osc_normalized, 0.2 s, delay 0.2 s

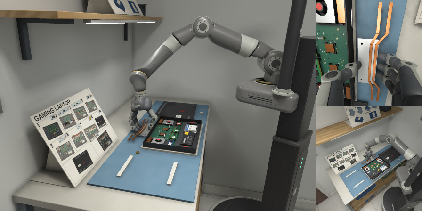R 535 424 38, -9 -5 -99, 86 49 -10, 43, tips 0 -34 175, 30 33 178, 0 32 178, -30 32 178. Base. Camera -390 1315 593, 64 -70 -32, -73 -68 2

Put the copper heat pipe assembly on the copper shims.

[0.009, 0.005, 0.008, 0.031, -0.062, 0.000, 0.43, 0.000, 0.000, 0.000, 0.000, 0.000, 0.000, 0.000, 0.000, 0.000, 0.000, 0.000, 0.000, 0.000, 0.000, 0.000]
